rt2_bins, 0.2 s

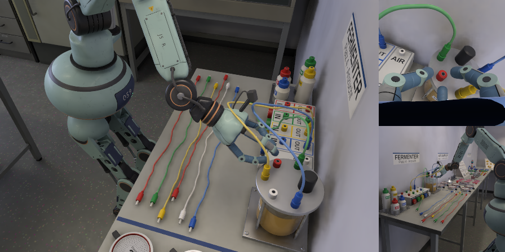R 628 -302 202, 88 -3 -47, -7 -100 -6, 31, tips 0 -23 147, 21 12 147, -19 12 146. Base. Camera 602 -827 756, -23 69 -69, 95 31 -1

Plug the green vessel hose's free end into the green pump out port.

0 103 146 126 136 144 108 199 128 128 128 128 128 128 128 128 128 128 128 128
